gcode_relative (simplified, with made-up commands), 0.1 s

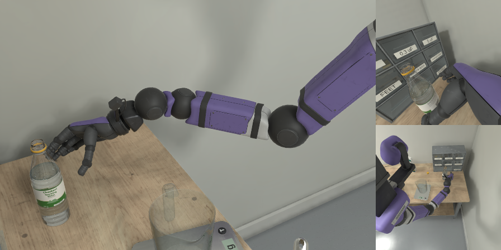R 710 -62 135, 53 66 -53, 78 -62 0, 93, tips 15 -10 122, 21 103 119, 4 105 123, -13 105 119, -28 101 99. Base. Camera 480 723 739, -5 -83 -56, -100 8 -2

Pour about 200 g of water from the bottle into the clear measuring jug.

G4 P0
